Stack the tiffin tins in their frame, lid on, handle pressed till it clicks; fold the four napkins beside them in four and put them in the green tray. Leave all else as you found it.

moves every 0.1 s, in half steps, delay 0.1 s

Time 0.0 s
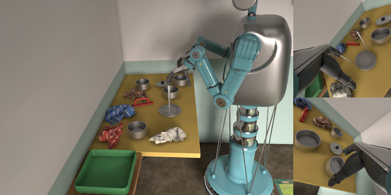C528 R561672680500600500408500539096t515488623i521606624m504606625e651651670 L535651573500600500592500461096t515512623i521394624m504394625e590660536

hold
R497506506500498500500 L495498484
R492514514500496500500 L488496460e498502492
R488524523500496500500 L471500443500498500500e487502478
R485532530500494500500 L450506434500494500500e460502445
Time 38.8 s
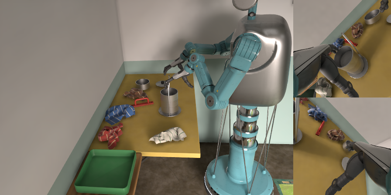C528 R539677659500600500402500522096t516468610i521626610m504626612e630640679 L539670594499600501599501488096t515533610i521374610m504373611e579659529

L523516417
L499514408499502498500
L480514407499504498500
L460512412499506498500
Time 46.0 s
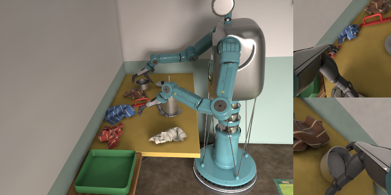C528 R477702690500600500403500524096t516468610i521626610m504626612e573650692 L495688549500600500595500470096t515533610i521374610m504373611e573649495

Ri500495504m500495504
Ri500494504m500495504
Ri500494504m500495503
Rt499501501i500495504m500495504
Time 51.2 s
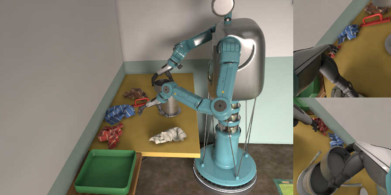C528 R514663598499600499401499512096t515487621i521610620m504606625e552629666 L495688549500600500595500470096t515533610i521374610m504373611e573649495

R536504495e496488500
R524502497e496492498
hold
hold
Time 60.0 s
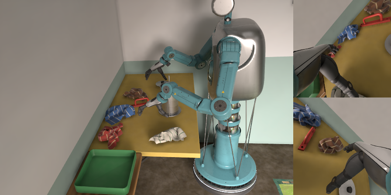C528 R503681659500600500403500524096t515479619i523614621m506616620e586663684 L495688549500600500595500470096t515533610i521374610m504373611e573649495

Rt501503501
hold
R502500503t499503501i500497501m500496500
R508506521t500503501
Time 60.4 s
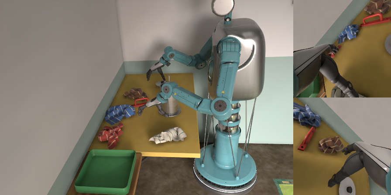C528 R503681659500600500403500524096t515488623i524606624m507607625e586663684 L495688549500600500595500470096t515533610i521374610m504373611e573649495

R514512543t500507501i500493501
R522522564t500507501i500494501m500494500
R526530575t500508500i500493500m500492500
R528534579t500505500i500495500m500488500
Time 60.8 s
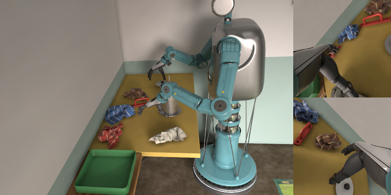C528 R506683667500600501403500524091t515494624i524599625m507602625e591664689 L495688549500600500595500470096t515533610i521374610m504373611e573649495

R528538579t500507500i500494500m500493500
R526538575t500510500i500490500m500491500
R525538569t500508500i500488500m500493500
R522534557500504500500t500511500i500489500m500489500
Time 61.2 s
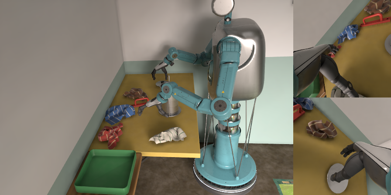C528 R512691684500600500403500524074t515502624i524591626m506591625e602665699 L495688549500600500595500470096t515533610i521374610m504373611e573649495

R517530544t500504500i499500500m500498500
R511524531500504500500t500511500i500498500m500495500
R508518521500504500500t500502500i500496500m500497500
R504510511t500504500i500496500m500495500
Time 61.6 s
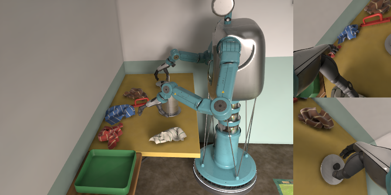C528 R516698694500600500403500526057t515511624i523584626m506584625e609664703 L495688549500600500595500470096t515533610i521374610m504373611e573649495

Rt500499500i500499500m500499500
Rt500508499i500497499m500497499
Rt500501500i500498500m500498500
Rt500505500i500497500m500497500
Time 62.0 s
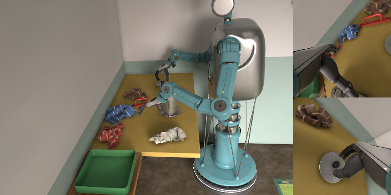C528 R517699695500600500404500527050t515515624i524580625m506580625e610664703 L495688549500600500595500470096t515533610i521374610m504373611e573649495

Rt500498500i500499500m500499500
hold
hold
Ri500501500
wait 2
Le495486491
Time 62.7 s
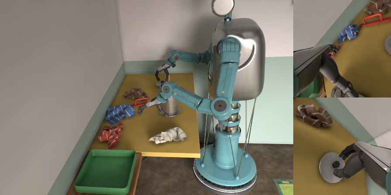C528 R517699695500600500404500527046t515516624i524578625m506578625e610664703 L495688549500600500595500470096t515533610i521374610m504373611e573649495

Le486464476
Le478448467
L500500500e474444469
Le475446473
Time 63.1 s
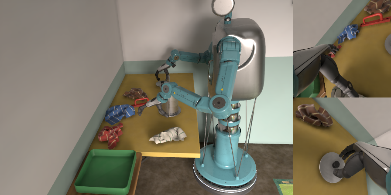C528 R517699695500600500404500527046t515516624i524578625m506578625e610664703 L495688549500600500595500470096t515533610i521374610m504373611e571643491

Le478448478
Le478452483
hold
Le495486496
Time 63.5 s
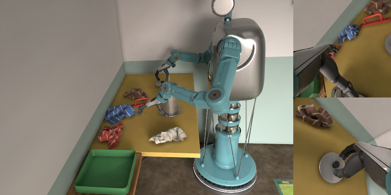C528 R517699695500600500404500527046t515516624i524578625m506578625e610664703 L495688549500600500595500470096t515533610i521374610m504373611e566632486

hold
hold
hold
hold
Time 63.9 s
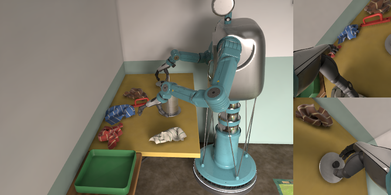C528 R517699695500600500404500527046t515516624i524578625m506578625e610664703 L495688549500600500595500470096t515533610i521374610m504373611e565630486

Lt500498501i501502502m500501501
Lt500493505i502508506m501505504
Lt501487510i502512510m501512509
Lt498482511i502517512m502512510
Lt500485508m502516510
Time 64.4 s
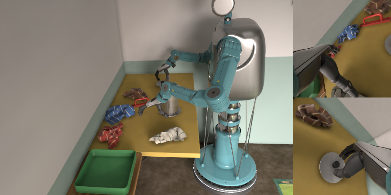C528 R517699695500600500404500527046t515516624i524578625m506578625e610664703 L495688549500600500595500470096t515527615i523380616m505378615e565630486

Li501510505m501511506
hold
hold
hold
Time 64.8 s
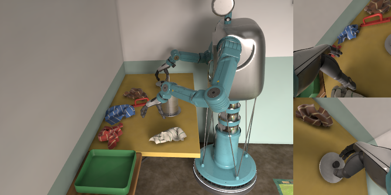C528 R517699695500600500404500527046t515516624i524578625m506578625e610664703 L495688549500600500595500470096t515513623i524393624m506393625e565630486

hold
hold
hold
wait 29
R499510498 L488494514500508500500t500498501i500502501m500502500
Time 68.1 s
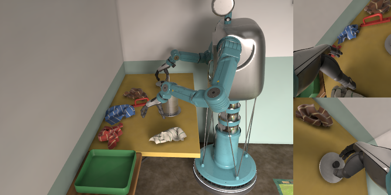C528 R517699695500600500404500527046t515516624i524578625m506578625e610664703 L495688549500600500595500470096t515512623i524394624m506394625e565630486

R499522498 L473488530500516500500t500495501i500505501m500503500
R500526500 L464484545500524500500i500505501m500505500
R500524500t500502500i500498500m500498500 L459484552500530500500t500493502i500502501m500501501
R500514500t500504500i500496500m500496500 L457484560500532500500t500496500m500502500
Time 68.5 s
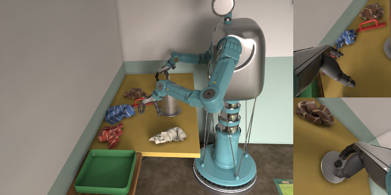C528 R516703695500600500404500527046t515516624i524578625m506578625e611665702 L489686556500600500590500457093t515508624i524402627m506397625e560633490

R500506500i500496500 L459486564500532500500t500494500i500501499m500505500
Rt500504500i500496500m500496500 L461488565500532500500t500497500i500505499m500508500
Rt500503500i500496500m500496500 L466492564500530500500t500496500i500507499
Rt500503500i500496500 L472494567501530502500t500495500i500504498m500505500
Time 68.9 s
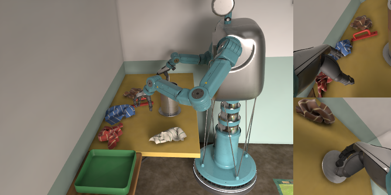C528 R516704695500600500404500527038t515520624i524573625m506573625e611665702 L480683570501600500577499437083t515502625i523406627m506403625e550637500

Rt500503500i500496500m500496500 L476494570501532502500t500496500i500506499m500507500
Rt500503500i500496500m500496500 L482498571500532500500t500496500i500503500m500505500
Rt500503500i500496500 L487500573500532500500t500496500i500505500m500506500
Rt500503500i500496500m500496500 L492504577500532500500i500504500m500505500
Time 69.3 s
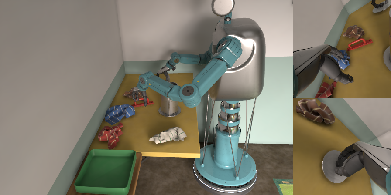C528 R516704695500600500404500527030t515523624i524568625m506568625e611665702 L476682585501600500560499420072t515497625i523412626m506409625e541639513

Rt500503500i500496500m500496500 L493506579501530502500t500494500m500507500
Rt500504500i500496500 L495512582501530502500t500496500i500504500
Ri500496500m500496500 L497516585500530500500t500494500i500504500m500505500
Rt500504500i500496500m500496500 L501522588500532500500t500491500i500504500m500505500
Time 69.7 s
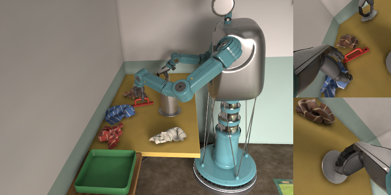C528 R516704695500600500404500527022t516527624i524564625m506564625e611665702 L474684602500600500540500408060t515492625i523416626m506416626e534639527

Rt500501500i500498500 L503522587500530500500t500490500i500505500m500505500
Rt500503500m500500499 L505520571500524500500t500496500i500505500m500505500
Rt501511497i499496498m500497498 L504516551501516502500t500497500i500505500m500505500
Rt501518494i499492497m500494497 L504508526501508502500i500501500m500502500
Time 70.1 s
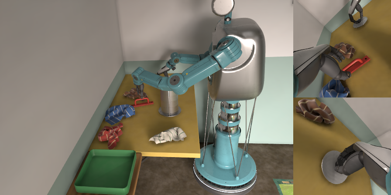C528 R516704695500600500404500527020t516528625i524562625m506563625e611665702 L475689619501600499521499402046t516483625i523422626m506422626e530638545

Rt501519494m500492497 Lt500491499i500504500m500504499
Ri499490497m499491497 L500500500t500499500i500501500m500501500
Ri498490497 Lt500494499i500505499m500504499
Lt500503500i501500500m500499500
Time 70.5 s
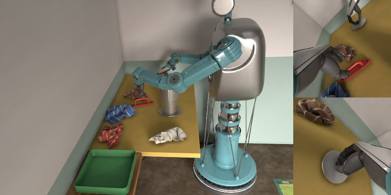C528 R516704695500600500404500527016t516530624i524561625m506562624e611665702 L476689621500600500519500402039t516479624i523425626m506425625e530638549

Rm500492497
L499500498i500498500
L498500497
hold
hold
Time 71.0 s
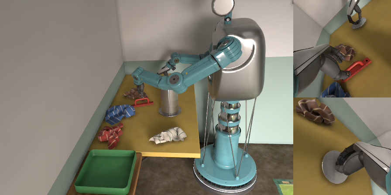C528 R516704695500600500404500527016t515530624i524561625m506562624e611665702 L475689621500600500519500402041t515481624i524425625m506425625e530638549

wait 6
L501508502
L501518502
L503528501
L501532502
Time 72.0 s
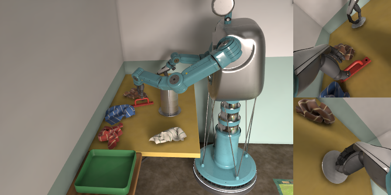C528 R516704695500600500404500527016t515530624i524561625m506562625e611665702 L475691620500600500519500402042t515481624i524425625m506425625e530639549

L500528500
L500520500
L500512500
hold
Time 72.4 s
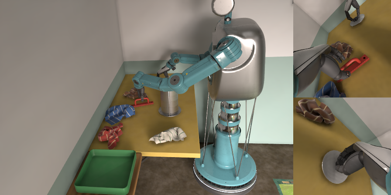C528 R516704695500600500404500527016t515530624i524561625m506562625e611665702 L476697621500600500519500402042t515481624i524425625m506425625e531640551

hold
Lt500497500i500502500m500502500
Lt500495500i500504500m500504500
Li500504500m500504500
Lt500496500i500504500m500504500
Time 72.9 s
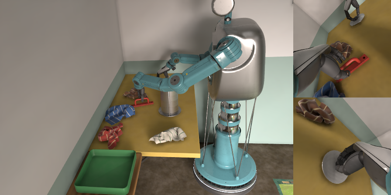C528 R516704695500600500404500527016t515530624i524561625m506562625e611665702 L476697621500600500519500402036t516478624i524427625m506427625e531640551

Lt500496500i500504500m500504500
Li500504500m500504500
Lt499496500i500504500m500504500
Lt499496500i500504500m500504500
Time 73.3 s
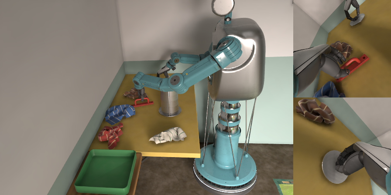C528 R516704695500600500404500527016t515530624i524561625m506562625e611665702 L476697621500600500519500402027t516474624i524432625m506432625e531640551

Lt500496500i500504500m500504500
Lt500496500i500504500m500504500
Lt500496500i500504500m500504500
Lt500496500i500504500m500504500
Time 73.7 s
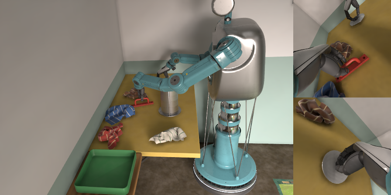C528 R516704695500600500404500527016t515530624i524561625m506562625e611665702 L476697621500600500519500402018t515470624i524437625m506437625e531640551

Lt500496500i500504500m500504500
Lt500496500i500504500m500504500
Lt500496500i500504500m500504500
Lt500501500i500505500m500505500
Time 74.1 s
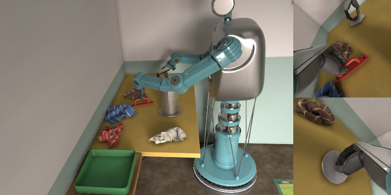C528 R516704695500600500404500527016t515530624i524561625m506562625e611665702 L476697621500600500519500402010t515466625i524441625m506441625e531640551

Lt500495498i500502499m500502499
Lt502483494i499506497m500506496
Lt503472488i498509495m500509494
Lt503472488i497512495m499511494
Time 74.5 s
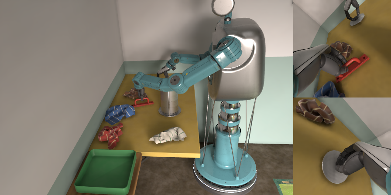C528 R516704695500600500404500527016t515530624i524561625m506562625e611665702 L476697621500600500519500402007t515465624i524442625m506442625e531640551

Lm499512494
Lt503475489
Li498514495
hold
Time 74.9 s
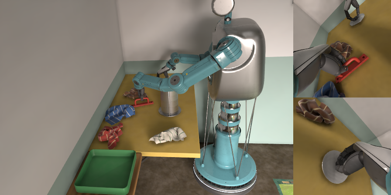C528 R516704695500600500404500527016t515530624i524561625m506562625e611665702 L476698621500600500519500402006t515463623i523442625m506442625e531640551

hold
hold
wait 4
R500496500 L500496500
R500486500e500492496 L500486500e503490501
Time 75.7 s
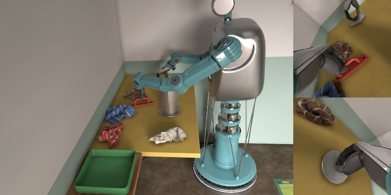C528 R516704695500600500404500527016t515530624i524561625m506562625e611665702 L476697621500600500519500402006t515463624i524442625m507442625e531640551

R498472501e499478491 L500472500e507478508
R500460500e501466490 L500458500e513466513
R500450500e499460491 L503450501e513460513
R500448500e499458491 L500448500e511456510
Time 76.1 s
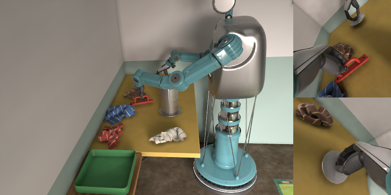C528 R516699695500600500404500527016t515530624i524561625m506562625e611661701 L476692621500600500519500402006t515463624i524442625m507442625e533636552

R500452500e500460493 L500456500e509456511
R500458500e500460493 L500460500e509458511
R500460500e500460493 L500460500e509458511
R500460500e501460495 L500460500e509458511
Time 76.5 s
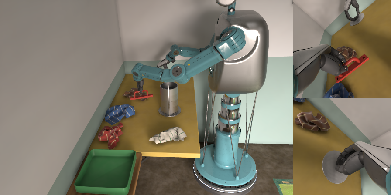C528 R516688695500600500404500527016t515530624i524561625m506562625e611652699 L476682621500600500519500402006t515463624i524442625m507442625e534627555

R500462500e503460494 L500462500e509458511
R500464500e502460492 L500464500e507456512
R500460500e502460492 L500460500e506454510
R500460500e501460495 L500460500e506454510
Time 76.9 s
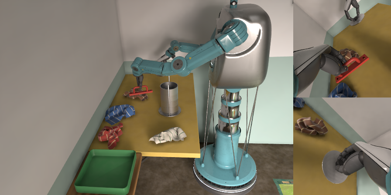C528 R516680695500600500404500527016t515530624i524561625m506562625e611644697 L476673621500600500519500402006t515463624i524442625m507442625e536617558

R502462499e501460495 L500462500e507456512
R502462499e502460492 L500464500e508456514
R500468500e501460490 L500468500e507454517
R499480498e501470490 L500480500e505462516
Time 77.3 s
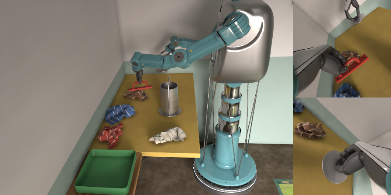C528 R516672695500600500404500527016t515530624i524561625m506562625e611635696 L476665621500600500519500402006t515463624i524442625m507442625e537608560

Re500488493 Le503484510
hold
hold
hold
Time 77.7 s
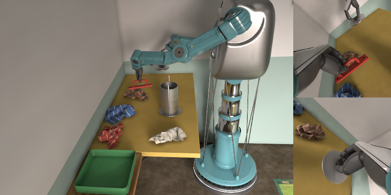C528 R516670695500600500404500527016t515530624i524561625m506562625e612631694 L476663621500600500519500402006t515463624i524442625m507442625e538603562

hold
R493486481 L498492478500492500500
R485474455 L498486453500484500500
R477462430 L500482426500478500500
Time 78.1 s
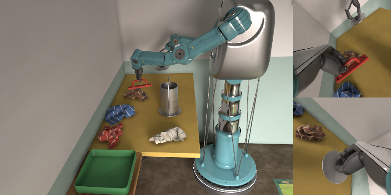C528 R515668693500600500404500527016t515530624i524561625m506562625e611631694 L475661618500600500523500403006t515463624i524442625m507442625e539605560

R474458418 L502478413500472500500
R475460410 L504480409500468500500
R477466409e455494464 L505482411502468499500
R481472405e454484485 L506484413502470499500
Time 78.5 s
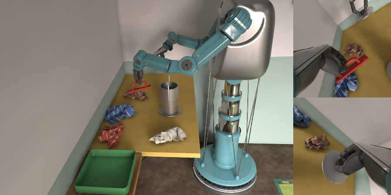C528 R510660675500600500404500527016t515530624i524561625m506562625e603632686 L476657599500600500543500410006t515463624i524442625m507442625e544613542

R482478403500496500500e452476501 L509484413500470500500
R484484402499492498500e448472503 L512486414499468498500
R486486401499490498500e449474488 L514488417499468498500
R486488401498490501500e458482464 L517490418500470500500
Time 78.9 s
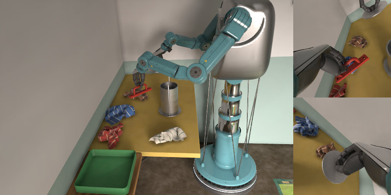C528 R506655654500600501403500523016t515530624i524561625m506562625e592628684 L478654581500600500563500422006t515463624i524442625m507442625e551617527

R485488400498488501500e465488449 L521490418500470500500
R485490400500488500500 L525490420500468500500
R486492401500490500500 L526490422500468500500
R489492402498492501500t503517495i498490497e467480445 L527492424499468498500
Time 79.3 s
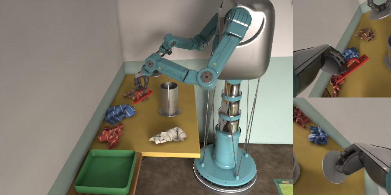C528 R503653632500600500401500516016t515530624i524561625m506562625e584624674 L482652563500600500579501439006t515463624i524442625m507442625e560619515

R490494404e458468460 L530494424499468498500
R492498412e457462467 L532496425500470500500
R499500419e462462467 L533496427500470500500
R508500423e471464466 L528496442499476498500
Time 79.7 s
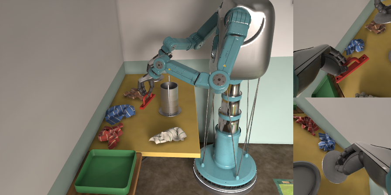C528 R501653612500600500401500513016t516530624i524562625m506562624e575618664 L489651547500600501591501459006t515463624i524442625m507442625e571619504

R517500427e476470468 L521498460499482498500
R531502449e486484485 L511500479
R543504475e495496508
R548506488e500500519
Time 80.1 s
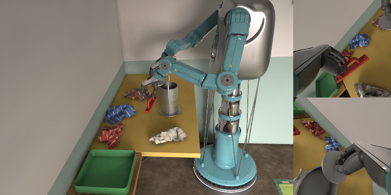C528 R506653599500600500401500513016t516530624i524562625m506561624e570612658 L493650539500600500595500469006t515463624i524442625m507442625e578619499

R549506492e498500520
R548506495t501517494e498498520
R547506493e497496518
R539506495e497496511
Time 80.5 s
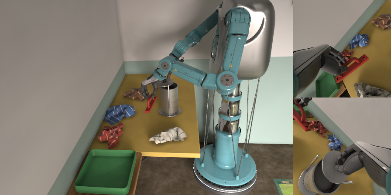C528 R516655597499600499401500513016t516530624i524562625m506561624e570612662 L493650540500600500595500469006t515463624i524442625m507442625e578619499

R528504497e497498506 L500500500
R513502499e498498504
hold
hold
